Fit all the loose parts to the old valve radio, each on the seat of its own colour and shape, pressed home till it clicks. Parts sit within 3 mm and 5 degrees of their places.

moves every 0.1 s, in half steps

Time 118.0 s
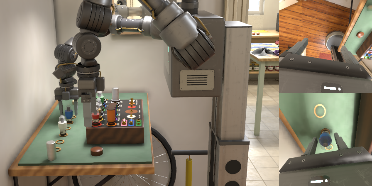C517 R415647659501600500600499501057e453544695 L464594505500600500499500600110e479479547

hold
hold
hold
hold
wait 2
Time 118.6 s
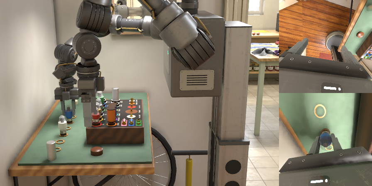C517 R415647660501600500600499501036e453544695 L464594505500600500499500600110e479479547

R503482499
R506460500
R523436502
R543422506e523440536
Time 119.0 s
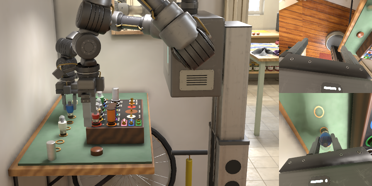C517 R418638660500600500600500501036e454539697 L463594505500600500499500600110e479479547

R566420508500500500500e531438548
R583426512e538442553
R593434514
R596440513
